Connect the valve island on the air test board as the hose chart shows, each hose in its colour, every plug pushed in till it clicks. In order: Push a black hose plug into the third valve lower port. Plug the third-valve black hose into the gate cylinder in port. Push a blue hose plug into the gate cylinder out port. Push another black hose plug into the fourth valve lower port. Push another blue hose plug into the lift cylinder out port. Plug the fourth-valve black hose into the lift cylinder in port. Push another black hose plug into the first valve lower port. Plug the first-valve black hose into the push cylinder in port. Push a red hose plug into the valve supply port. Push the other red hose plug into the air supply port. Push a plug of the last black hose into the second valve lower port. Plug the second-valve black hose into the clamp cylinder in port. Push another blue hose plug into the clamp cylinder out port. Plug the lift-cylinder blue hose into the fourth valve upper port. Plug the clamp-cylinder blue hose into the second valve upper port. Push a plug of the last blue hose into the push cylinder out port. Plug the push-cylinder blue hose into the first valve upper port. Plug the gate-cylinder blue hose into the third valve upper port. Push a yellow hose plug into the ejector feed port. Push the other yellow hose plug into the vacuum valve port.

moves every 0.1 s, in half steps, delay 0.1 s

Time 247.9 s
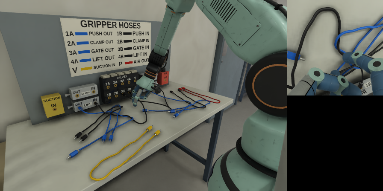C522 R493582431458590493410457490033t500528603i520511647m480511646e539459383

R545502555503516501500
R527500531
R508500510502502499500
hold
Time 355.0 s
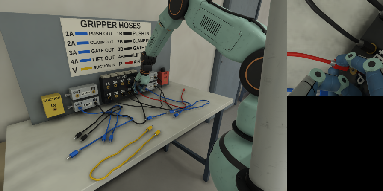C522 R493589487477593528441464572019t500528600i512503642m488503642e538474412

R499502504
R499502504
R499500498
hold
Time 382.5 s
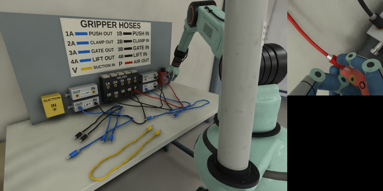C522 R548585527478593528441464572019t500527600i513504645m490505645e562479437

hold
hold
hold
hold
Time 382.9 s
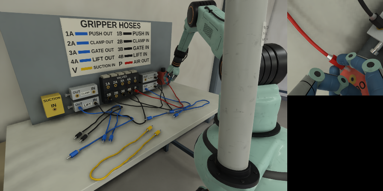C522 R548585527478593528441464572019t500527600i513504645m490505645e562479437

hold
hold
hold
hold
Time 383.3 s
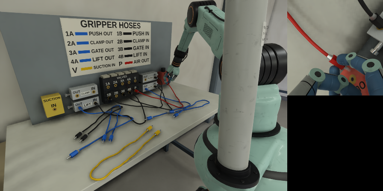C522 R548585527478593528441464572019t500527600i513504645m490505645e562479437

hold
hold
hold
hold
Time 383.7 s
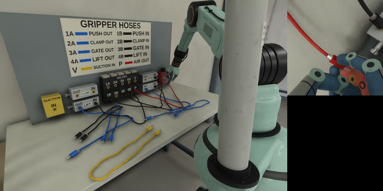C522 R548585527478593528441464572019t500527600i513504645m490505645e562479437

hold
hold
hold
hold
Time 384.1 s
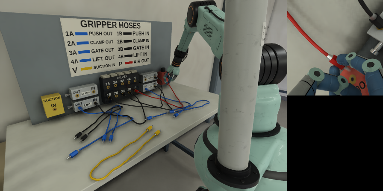C522 R548585527478593528441464572019t500527600i513504645m490505645e562479437

hold
hold
hold
hold
hold
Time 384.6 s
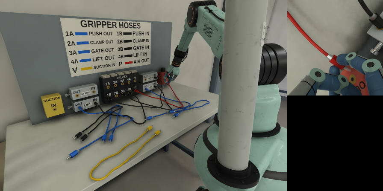C522 R548585527478593528441464572019t500527600i513504645m490505645e562479437

hold
hold
hold
hold
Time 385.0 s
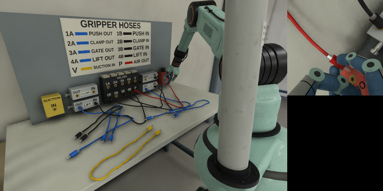C522 R548585527478593528441464572019t500527600i513504645m490505645e562479437

hold
hold
hold
hold
hold
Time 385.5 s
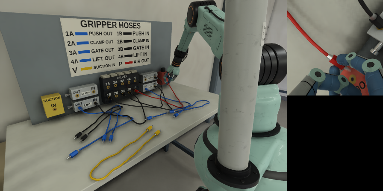C522 R548585527478593528441464572019t500527600i513504645m490505645e562479437

hold
hold
hold
hold
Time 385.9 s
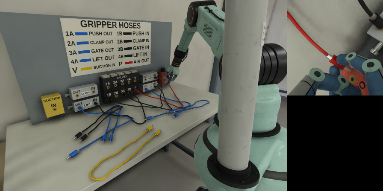C522 R548585527478593528441464572019t500527600i513504645m490505645e562479437

hold
hold
hold
hold
hold
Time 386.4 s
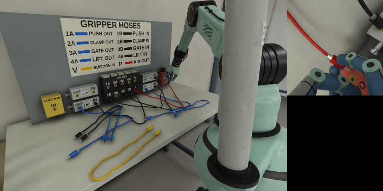C522 R548585527478593528441464572019t500527600i513504645m490505645e562479437

hold
hold
hold
hold
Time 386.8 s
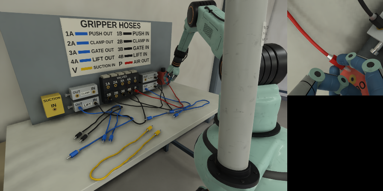C522 R548585527478593528441464572019t500527600i513504645m490505645e562479437

hold
R508470493502508499500
R518442484502516499500
R524428477504522499500
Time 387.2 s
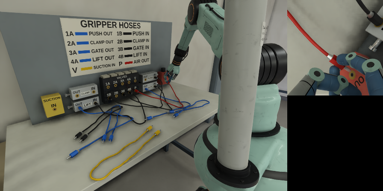C522 R549580526479593530444464574019t500527600i513504645m490505645e562476435

R530430477504526501500
R541438478504530501500
R551454481504532499500
R556490486500534500500
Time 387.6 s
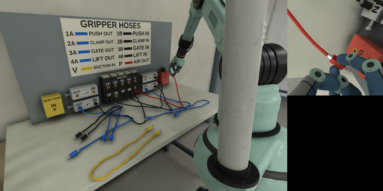C522 R557566521486592537460460583019t500527600i513504645m490505645e563462426

R556526490498534501500
R541556495496532499500
R525572498494528500500
R510580499494524502500
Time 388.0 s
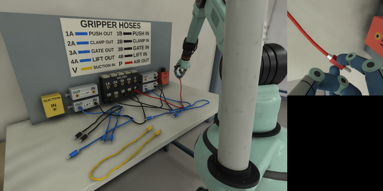C522 R568573519494593537482462591019t500527600i513504645m490505645e566461426

R504580499496520501500
R502578499496516501500
R502574499496514501500
R502558499
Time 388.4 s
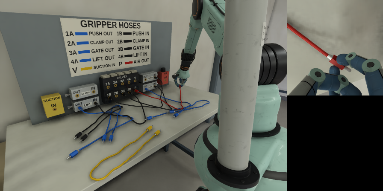C522 R569591519498594535496465594019t500527600i513504645m490505645e565471433

R500542500
R499524498
hold
hold
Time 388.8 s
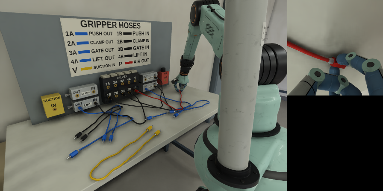C522 R569598519499594534498466594019t500527600i513504645m489505645e565478436

hold
Rt500501501i507504499m494504499
Rt500501502i506504499
Ri506503499m494503499
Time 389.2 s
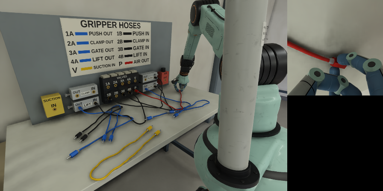C522 R569598519499594534498466594022t500528600i515505644m488506644e565478436

Rt500500499i507505501m492505501
Rt500499498i503504502m495503502
Ri501503502
hold
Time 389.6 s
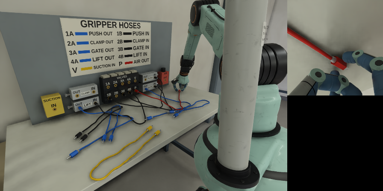C522 R569598519499594534498466594034t500527600i522511646m480511646e565478436

Ri498500501m501500501
hold
Rt500501501
Rt500501502
Rt500501502
R500500500500502500500t500500502
R497500497500516500500t500500501
R494502494499530498500
